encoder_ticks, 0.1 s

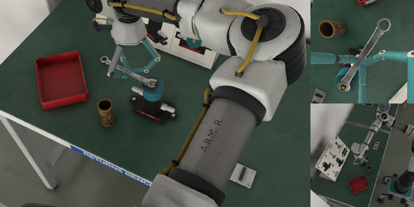R joints 109 9 -108 94 110 -76 83, 541 78 84, -11 -3 -99, 99 -7 -11, 6, tips 0 -18 166, 5 2 164, -4 2 165. Torso joints 297. Base. Camera 39 -253 845, 50 26 -83, 45 -89 0
3292,2155,817,3121,3299,1179,2994,6,0,-18,166,5,2,164,-4,2,165,297,0,0,2048

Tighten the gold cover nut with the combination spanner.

3302,2160,825,3106,3315,1169,3003,12,0,5,153,-14,-8,151,14,-9,151,288,0,0,2048
